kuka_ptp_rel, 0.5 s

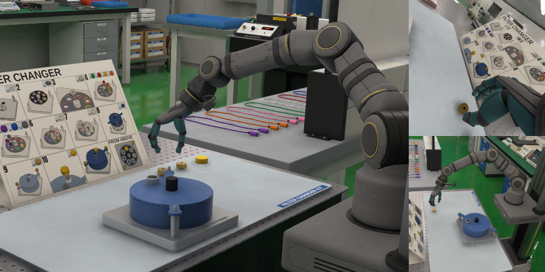R joints 36 53 44 73 -9 38 -45, 627 -5 83, -1 0 -100, 79 61 0, 36, tips 12 15 105, 20 63 105, 6 64 106. Torso joints 501. Base. Camera -423 1173 537, 60 -76 -26, -77 -63 4

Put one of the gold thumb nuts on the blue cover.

PTP_REL {A1 -1.76, A2 3.14, A3 -0.65, A4 -3.78, A5 -0.48, A6 0.89, A7 -0.96}
GRIP(36.2)
